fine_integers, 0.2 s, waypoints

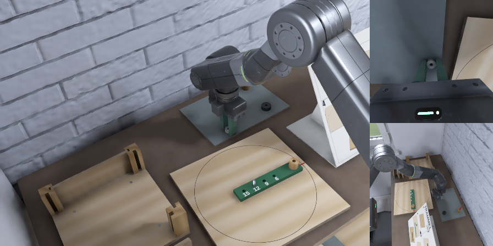R 698 -39 20, 0 0 -100, -100 0 0, 21. Base. Camera 50 483 814, 64 -37 -67, -58 -80 -11
69843,-3900,2007,22247,-22161,-36,2093,0,0,0

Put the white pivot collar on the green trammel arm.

69067,-3463,3699,22480,-21911,-52,50,1,9,1
